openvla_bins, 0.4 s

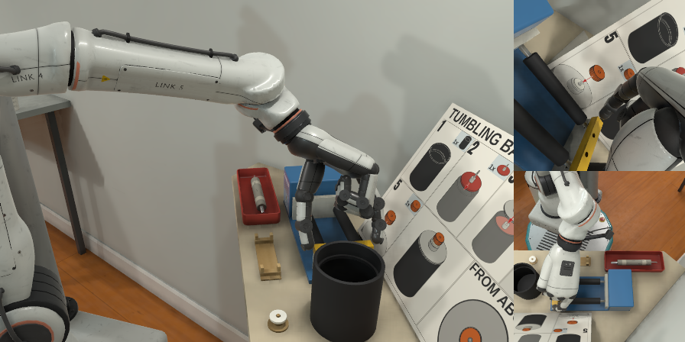R 147 110 715, 6 100 2, 99 -7 11, 69, tips 22 5 177, 22 125 178, 9 64 89, -14 61 79, -31 59 72. Camera 487, -1 -90 -43

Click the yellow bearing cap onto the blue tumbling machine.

103 83 112 101 132 126 147 128 124 128 128 134 128 128 127 136 128 125 135 128 126 133
